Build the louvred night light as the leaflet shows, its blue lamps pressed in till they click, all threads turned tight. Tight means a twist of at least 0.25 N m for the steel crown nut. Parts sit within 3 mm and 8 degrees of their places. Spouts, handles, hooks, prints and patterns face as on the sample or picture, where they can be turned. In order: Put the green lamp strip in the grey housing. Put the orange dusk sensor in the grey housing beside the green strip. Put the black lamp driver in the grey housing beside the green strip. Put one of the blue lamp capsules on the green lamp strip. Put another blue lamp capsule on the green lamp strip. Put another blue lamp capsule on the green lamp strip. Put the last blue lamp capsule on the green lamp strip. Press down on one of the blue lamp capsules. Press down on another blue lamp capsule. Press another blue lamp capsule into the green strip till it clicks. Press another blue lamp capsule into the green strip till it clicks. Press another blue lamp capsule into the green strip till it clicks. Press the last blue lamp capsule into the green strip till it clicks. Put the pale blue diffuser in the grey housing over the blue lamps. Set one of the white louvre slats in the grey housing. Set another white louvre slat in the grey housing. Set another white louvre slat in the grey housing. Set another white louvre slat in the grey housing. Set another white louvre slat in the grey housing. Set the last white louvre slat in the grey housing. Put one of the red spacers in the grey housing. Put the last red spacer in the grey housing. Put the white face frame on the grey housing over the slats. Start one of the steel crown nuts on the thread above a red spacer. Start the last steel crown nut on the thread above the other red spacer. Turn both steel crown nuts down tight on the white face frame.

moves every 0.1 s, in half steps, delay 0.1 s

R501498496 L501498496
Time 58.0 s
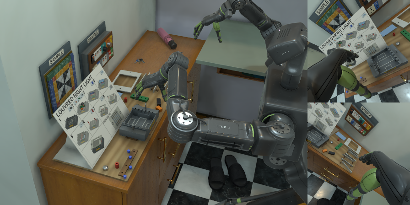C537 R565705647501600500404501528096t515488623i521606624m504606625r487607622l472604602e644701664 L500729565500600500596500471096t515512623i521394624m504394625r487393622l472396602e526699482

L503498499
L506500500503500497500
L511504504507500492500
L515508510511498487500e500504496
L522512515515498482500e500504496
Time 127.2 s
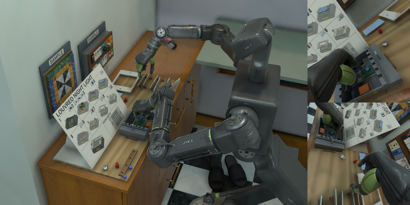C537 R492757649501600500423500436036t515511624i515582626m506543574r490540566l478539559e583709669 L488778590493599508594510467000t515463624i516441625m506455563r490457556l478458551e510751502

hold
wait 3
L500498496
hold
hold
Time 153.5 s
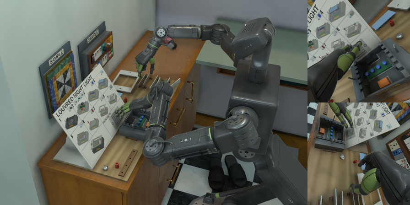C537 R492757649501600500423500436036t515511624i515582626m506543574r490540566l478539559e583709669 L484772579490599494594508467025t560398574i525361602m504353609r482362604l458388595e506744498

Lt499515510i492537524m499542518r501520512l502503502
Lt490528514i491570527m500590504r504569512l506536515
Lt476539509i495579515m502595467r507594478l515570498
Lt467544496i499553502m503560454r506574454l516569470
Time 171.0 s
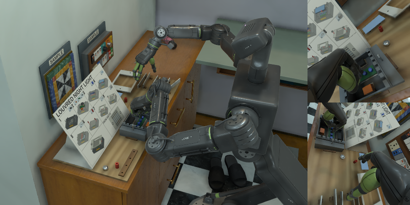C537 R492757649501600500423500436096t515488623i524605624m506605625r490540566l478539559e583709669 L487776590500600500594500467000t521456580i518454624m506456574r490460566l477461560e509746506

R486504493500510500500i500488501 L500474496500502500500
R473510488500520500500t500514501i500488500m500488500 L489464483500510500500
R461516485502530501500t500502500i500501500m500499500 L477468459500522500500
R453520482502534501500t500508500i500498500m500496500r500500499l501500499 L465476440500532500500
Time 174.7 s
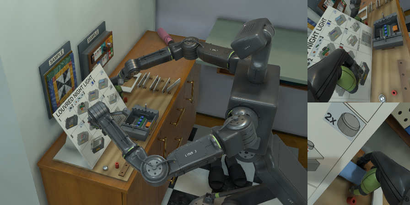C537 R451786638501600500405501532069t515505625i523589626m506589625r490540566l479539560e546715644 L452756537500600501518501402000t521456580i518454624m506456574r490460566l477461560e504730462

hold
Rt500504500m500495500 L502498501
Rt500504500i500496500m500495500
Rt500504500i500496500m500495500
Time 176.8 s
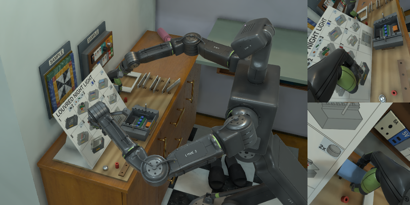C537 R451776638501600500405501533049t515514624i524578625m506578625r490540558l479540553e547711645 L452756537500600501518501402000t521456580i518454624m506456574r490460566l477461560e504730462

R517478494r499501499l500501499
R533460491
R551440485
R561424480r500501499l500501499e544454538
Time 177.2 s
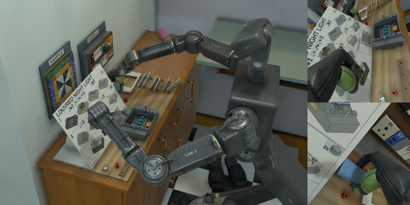C537 R454772637501600500405501533049t515514624i524578625m506578625r490542557l478541552e550708648 L452756537500600501518501402000t521456580i518454624m506456574r490460566l477461560e504730462

R567414476e543450533
R569414477e544452529
R570418473e542458524
R570420468e540460519
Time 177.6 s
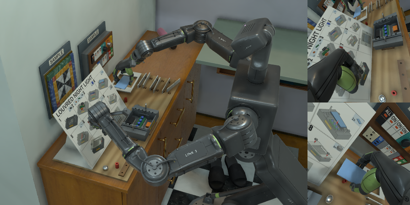C537 R468755632500600500405500533049t515514624i524578625m506578625r490542556l478542551e560698656 L452756537500600501518501402000t521456580i518454624m506456574r490460566l477461560e504730462

R573436455
R574452440501500498500
R571472424
R566486414
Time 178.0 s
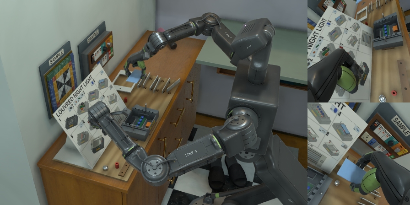C537 R482742623500600500406500533049t515514624i524578625m506578625r490542556l478542551e568691660 L452756537500600501518501402000t521456580i518454624m506456574r490460566l477461560e504730462

R566494409e485478484
R566498409e477474476
R565500411
R563500411
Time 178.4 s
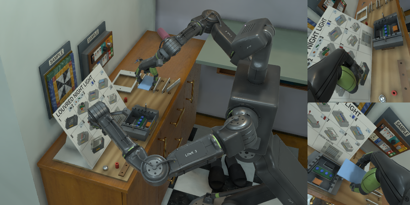C537 R498740602500600501406500533049t515514624i524578625m506578625r490542556l478542551e564685656 L452756537500600501518501402000t521456580i518454624m506456574r490460566l477461560e504730462

R562502410501500498500
R553510415
R519538439e452502456
R480566469e457526467
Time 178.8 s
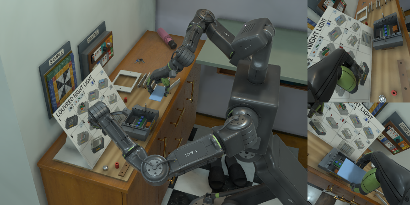C537 R509741586501600501406500533049t515514624i524578625m506578625r490542556l478542551e557683648 L452756537500600501518501402000t521456580i518454624m506456574r490460566l477461560e504730462

R451578499
R438578517
R433578526
R434576527
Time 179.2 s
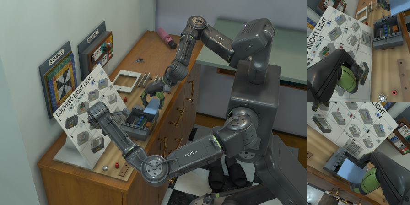C537 R500757583502600501406501533049t515514624i524578625m506578625r490542556l478542551e549691644 L452756537500600501518501402000t521456580i518454624m506456574r490460566l477461560e504730462

R443566521e486538493
R455554517
R474536512502500501500
R492522505
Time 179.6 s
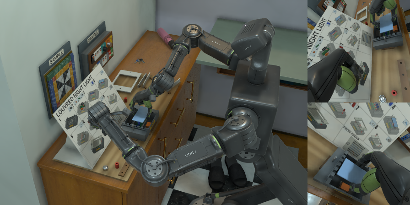C537 R488771587502600501406501533049t515514624i524578625m506578625r490542556l478542551e546699643 L452756537500600501518501402000t521456580i518454624m506456574r490460566l477461560e504730462

hold
hold
hold
hold
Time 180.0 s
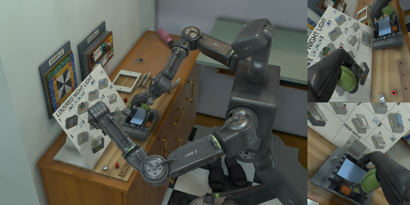C537 R486775588502600502406501533049t515514624i524578625m506578625r490542556l478542551e545701642 L452756537500600501518501402000t521456580i518454624m506456574r490460566l477461560e504730462

R502500501497498501500
R502502501497498503500
R504512501
R504520501
R502520501
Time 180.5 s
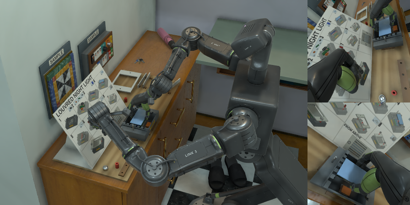C537 R486776588501600501405501532049t515514624i524578625m506578625r490542556l478542551e546703643 L452756537500600501518501402000t521456580i518454624m506456574r490460566l477461560e504730462

R500516500
R502510501
hold
hold
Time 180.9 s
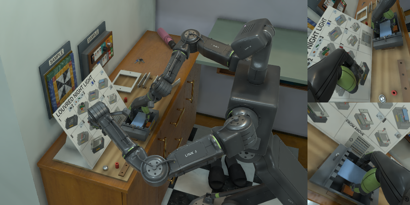C537 R486780588501600501405501532049t515514624i524578625m506578625r490542556l478542551e545705643 L452756537500600501518501402000t521456580i518454624m506456574r490460566l477461560e504730462

hold
Rt500511499i499494500m500494499
Rt499500500i500499500m500499500
Rt500498500i500502500m500502500
Rt500496500i500504500m500504500
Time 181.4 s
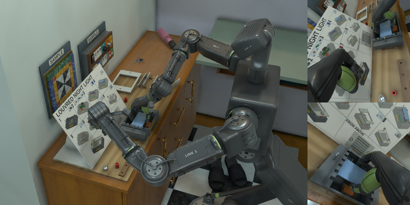C537 R486780588501600501405500532051t515512624i524578625m507578625r490542556l478542551e545705643 L452756537500600501518501402000t521456580i518454624m506456574r490460566l477461560e504730462

Rt500495500i500507500m500507500r500499502l500499501
Rt500496500r500497503l501497503
Rt500499500i500503500r500498506l500499504
Rm500501500r500499504l500499503
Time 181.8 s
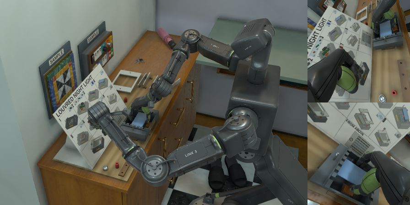C537 R487780588501600501405500532062t515507624i524585625m507585625r490540558l478540553e545705643 L452756537500600501518501402000t521456580i518454624m506456574r490460566l477461560e504730462

R502484501r500500503l501499506
R503460503r500500502
R511452523t500512500i500488500m500488500r500500505e520468520
R525464552e541474543
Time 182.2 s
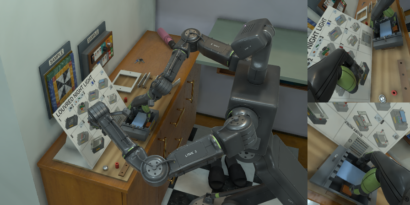C537 R487775589501600501405500532061t515508624i524585625m507585625r490540563l479539559e547701645 L452756537500600501518501402000t521456580i518454624m506456574r490460566l477461560e504730462

R533478577t500512500i500488500m500488500e559482558
R538486591t500510500i500487500m500488500
R540488594t500509500i500488500m500488500
R541492595t500510500i500488500m500488500
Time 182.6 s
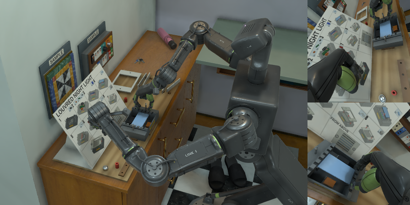C537 R493771602501600500405500532034t515522625i524570626m507571625r490540566l479539559e558699654 L452756537500600501518501402000t521456580i518454624m506456574r490460566l477461560e504730462

R541494595t500511500i500494500m500495500e589502553
R541496595t500504500i500496500m500495500e592498545
R540496592t500504500
R540500592t500502499i500497499m500498499
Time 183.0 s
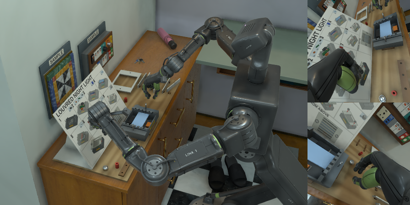C537 R502770625501600500405501532011t515533625i524559626m507559625r490540566l479539559e582700668 L452756537500600501518501402000t521456580i518454624m506456574r490460566l477461560e504730462

R540500592t501510497i499495498m499496498r500501498l500501499
R540506594t500502500i500500499m499500500r500501500l500501500
R540512592i500502501m500501501l500500501
R540518592500502500500r500500501
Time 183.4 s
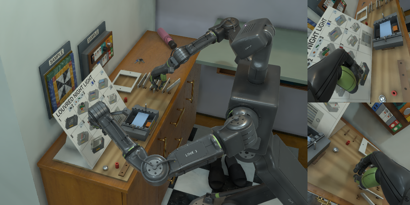C537 R510771642501600500405501532002t516539623i523555624m506556624r490541565l479540559e597703672 L452756537500600501518501402000t521456580i518454624m506456574r490460566l477461560e504730462

R539520585
R533518577
R526514561
R518510543
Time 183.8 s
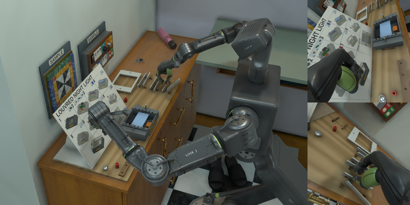C537 R518775661501600499405501533007t515536624i524558626m506558625r490541566l479539560e612707673 L452756537500600501518501402000t521456580i518454624m506456574r490460566l477461560e504730462

R512504524
R505500508
hold
hold
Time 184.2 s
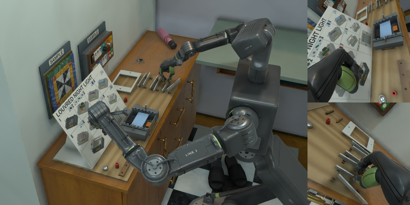C537 R520777667500600499405501533007t515536624i524558626m506558625r490541566l479539560e616708672 L452756537500600501518500402000t521456580i518454624m506456574r490460566l477461560e504730462

hold
hold
hold
R501496496
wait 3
R500514500e492496499
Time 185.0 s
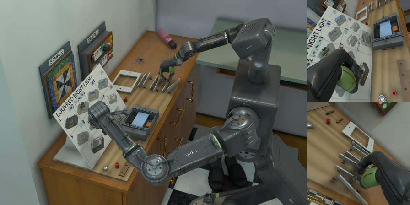C537 R520777667500600499405501533007t515536624i524558626m506558625r490541566l479539560e616708672 L452756537500600501518500402000t521456580i518454624m506456574r490460566l477461560e504730462

R499528502e485496499
R500532500e485498501
R503526499
R503514497
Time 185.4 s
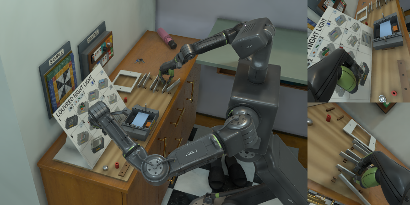C537 R520782667501600499405501533007t515536624i524558626m506558625r490541566l479539560e614708672 L452756537500600500518500402000t521456580i518454624m506456574r490460566l477461560e504730462

hold
R501498498
Rt500506500i500494500m500495500
hold
Rt500506500i500493499m500495500
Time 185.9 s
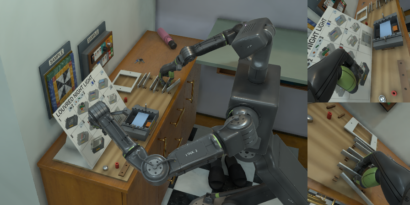C537 R520784667500600499405501533006t515537625i524557626m506557625r490541566l479539560e613708673 L452756537500600501518500402000t521456580i518454624m506456574r490460566l477461560e504730462

Rt500504499m500498499l500500499
Rt501513495i498493497m499495497r500500498l500500498
Rt502521491i497490496m499491495r500500497l501500497
R501494498t502523490i497488495m499490495r500500497
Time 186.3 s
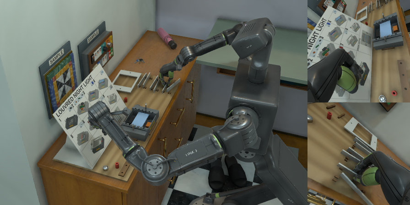C537 R520784667500600499406501533000t515539625i524554626m506554626r490541566l478539559e613708673 L452756537500600501518500402000t521456580i518454624m506456574r490460566l477461560e504730462

R501478498i497487495r500500497l501501497
R501460498m499489495r500500497
R501456498r500500497l500500498
R503464499r500500497l500500498
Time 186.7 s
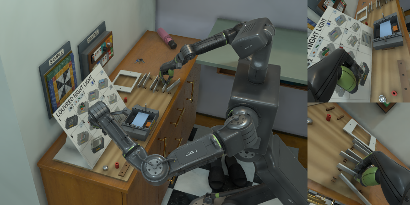C537 R520780667500600499406501533000t515540624i524553626m506554625r490540562l479540556e614708672 L452756537500600501518500402000t521456580i518454624m506456574r490460566l477461560e504730462

R503478499
Rt503521491m500489494r500501497l500501498
hold
hold
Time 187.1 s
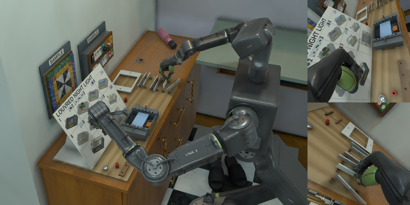C537 R520775667500600499405501533000t515541624i524553626m505554626r490541559l479540554e616707672 L452756537500600501518500402000t521456580i518454624m506456574r490460566l477461560e504730462

R492488480501500503500r499501498l500501498
R483478460504502508500
R473466436506502513500
R466458421506502517500
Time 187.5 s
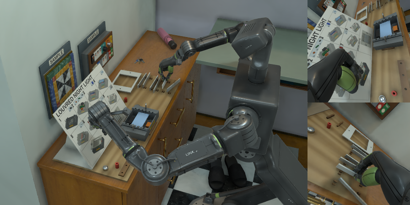C537 R518774664498600500406498533000t515540624i524553626m506554626r490542557l478541551e614707672 L452756537500600500518500402000t521456580i518454624m506456574r490460566l477461560e504730462

R463458411508502518500
R462462409508502518500e438482500
R460472408508500518500e421480494
R459480405508502520500e410484490
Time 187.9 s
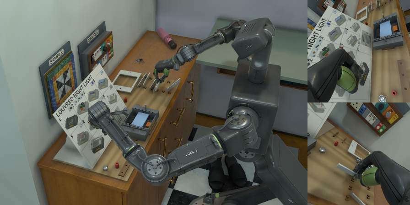C537 R508765644484598507408482534000t515540624i524553626m506554626r490542556l478541551e600703672 L452756537500600501518500402000t521456580i518454624m506456574r490460566l477461560e504730462

R459490405508502520500
R457494403508502520500
R459502404508502518500
R459504404508502518500e385512453
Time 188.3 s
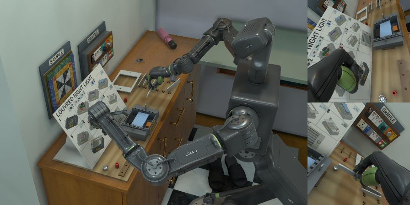C537 R500763627472595513411469533000t515540624i524553626m506554626r490542556l478541551e583703669 L452756537500600501518500402000t521456580i518454624m506456574r490460566l477461560e504730462

R459508405508502518500e385516438
R459512405508502518500t504521491r500501499e391528431
R460518408508500518500e401536422 Le500498500
R461520411508500518500e413536418
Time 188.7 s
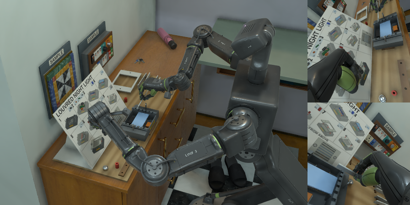C537 R488765605459589520417454532000t515540624i524553626m506554626r490542556l478541551e554710652 L452756537500600501518501402000t521456580i518454624m506456574r490460566l477461560e504730462

R467522423507502515500e430534425
R474518439504502512500
R485514467504500508500
R493512489
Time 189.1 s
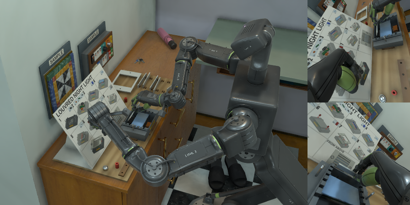C537 R481769591451583524422445530000t515540624i524553626m506554626r490543556l478541551e544715640 L452756536500600501518501402000t521456580i518454624m506456574r490460566l477461560e504730462

R499508502
hold
hold
hold
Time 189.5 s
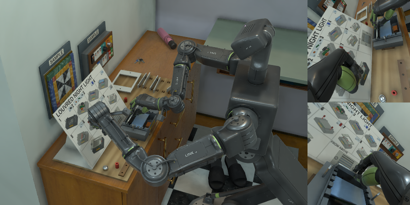C537 R480771590449583525423444530000t515540624i524553626m506554626r490543556l478541551e543717638 L452756537500600501518501402000t521456580i518454624m506456574r490460566l477461560e504730462

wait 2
R503498503
R502498505
R503498503
hold
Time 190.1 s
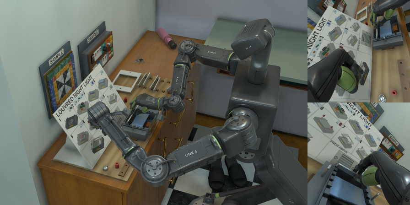C537 R480771590449583525423444530000t515540624i524553626m506554626r490543556l478541551e543717639 L452756537500600501518501402000t521456580i518454624m506456574r490460566l477461560e504730462

hold
R502498501501502503500
R502500501
R499506502502500501500
R497512503
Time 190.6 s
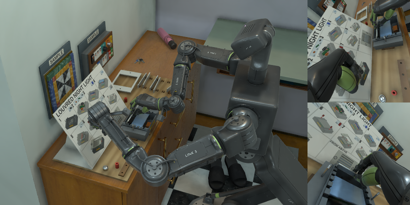C537 R480772590449582526424443530000t515540624i524553626m506554626r490543556l478541551e543718638 L452756537500600501518501402000t521456580i518454624m506456574r490460566l477461560e504730462

R496510500
hold
R500500500497500501500
R501502503495498502500
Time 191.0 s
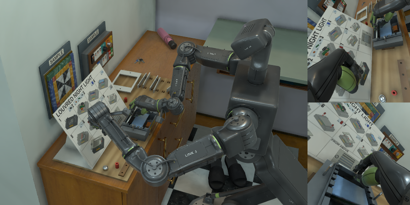C537 R479773590449582526423443529000t515540624i524553626m506554626r490543556l478541551e542719638 L452756537500600501518501402000t521456580i518454624m506456574r490460566l477461560e504730462

R500504504495496502500
R500502504495496502500t505521491i496487494m499488493
R501500503
hold
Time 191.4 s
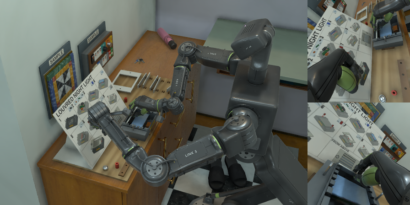C537 R479774591447582522424443530000t515540624i524553626m506554626r490543556l478541551e544719640 L452756537500600501518501402000t521456580i518454624m506456574r490460566l477461560e504730462

hold
Rt503511496i499494498m500494497
Rt501500500i501500500m501500500
Rt500498500i500502500m500502500
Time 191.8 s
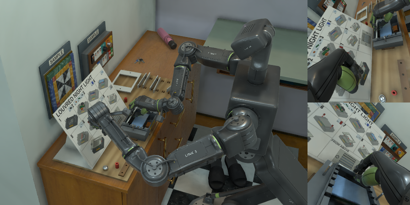C537 R479775591447582522424443530000t515540624i523553626m506554625r490543556l478541551e544719640 L452756537500600501518501402000t521456580i518454624m506456574r490460566l477461560e504730462

Rt500496500i500504500m500504500
Rt500495500i500506500m499505500r500499502l500499501
Ri500505500m500504500r500498506l501497503
Rt500498500i501503500m500502500r500499505l501498505
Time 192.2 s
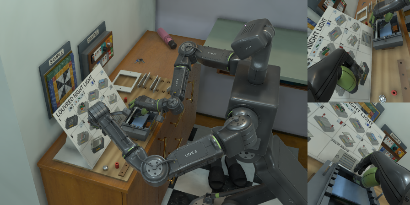C537 R479775591447582522424443530009t515535625i523558626m506559626r490542557l478541551e544719640 L452756537500600501518501402000t521456580i518454624m506456574r490460566l477461560e504730462

Ri501500500r500499503
R506492500r500500502l500500502
R513480499r500500502l500500502
R525470514497502497500t500502500i500498500m501498500r500500505l500500504e512478519
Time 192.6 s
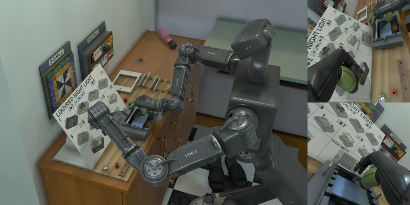C537 R480773590447582522424443530011t515534625i524559626m506560626r490541562l478539556e544719640 L452756537500600501518501402000t521456580i518454624m506456574r490460566l477461560e504730462

R536466541495504492500e530464541
R544464566494506487500r500500502e550460561
R549464580493506485500r500500501e568462570
R551468585494506483500e578462572
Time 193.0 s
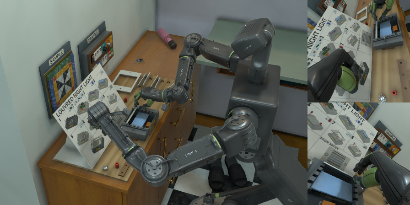C537 R487767600454586520421449534007t515536625i524558626m507558626r490541566l478539559e550713648 L452756536500600501518501402000t521456580i518454624m506456574r490460566l477461560e504730462

R551470587494506483500e586464566 Le497498501
R551478585492508482500e595474561
R551484585491508484500e601478555
R551488587493508485500
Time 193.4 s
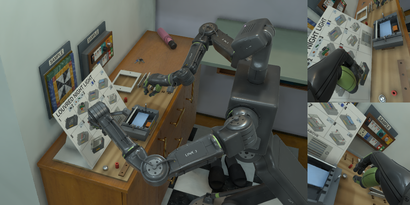C537 R499762618466593517417462541007t515536625i524558626m507558626r490541566l478539560e569706663 L452756537500600501518501402000t521456580i518454624m506456574r490460566l477461560e504730462

R552494588494506483500
R552500588492506482500
R552504588491508484500
R551510587491508484500 L503498499
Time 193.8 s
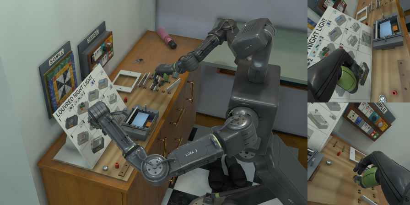C537 R512762639480597511416477548007t515536625i524558626m507558626r490541566l478539560e598705672 L452756537500600501518501402000t521456580i518454624m506456574r490460566l477461560e504729462

R549520585491508484500
R548532582491508484500
R547542580491506484500
R545544574490506486500
